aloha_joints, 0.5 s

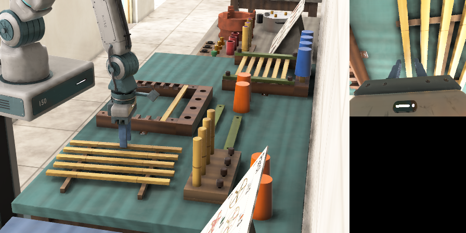R joints 9 38 0 126 -2 16 -24, 451 -57 820, 0 0 -100, 30 -95 0, 36. Torso joints 542. Base. Camera 1252 -1343 1542, -41 82 -40, 89 45 0
[0.151, 0.667, 0.008, 2.201, -0.029, 0.273, -0.422, 0.33, 0.542, 0.000, 0.000, 0.000]

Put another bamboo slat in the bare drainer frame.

[0.150, 0.708, 0.007, 2.195, -0.030, 0.238, -0.420, 0.33, 0.542, 0.000, 0.000, 0.000]
